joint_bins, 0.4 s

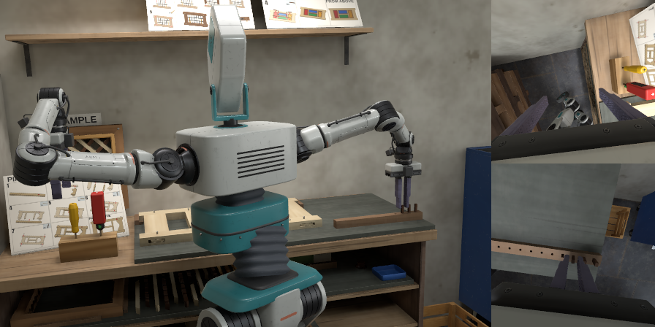R joints 58 124 -100 67 -57 65 -41, 8 -770 83, 0 0 -100, -43 -90 0, 21. L joints 151 81 -119 110 -70 115 -87, 331 419 306, 0 0 -100, 88 -47 0, 128. Torso joints 332. Base. Camera -1072 835 620, 78 -60 -19, -62 -79 -4

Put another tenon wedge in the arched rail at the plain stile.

128 127 127 128 128 127 128 0 128 128 128 128 128 128 128 255 128 128 128 128
